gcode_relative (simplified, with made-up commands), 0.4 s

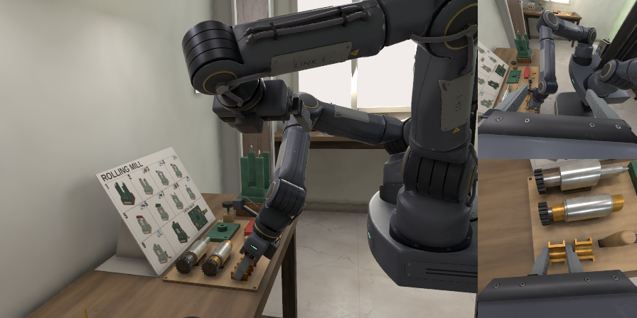R 478 191 18, 51 -4 -86, -7 -100 0, 30. L 358 351 388, -15 -87 -47, -99 16 2, 110. Base. Camera 232 996 459, 28 -94 -19, -96 -27 -5

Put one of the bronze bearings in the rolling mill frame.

T1 G91 G1 X2.3 Y-10.9 Z48.3 A0.0 B0.0 C0.0 S28.6
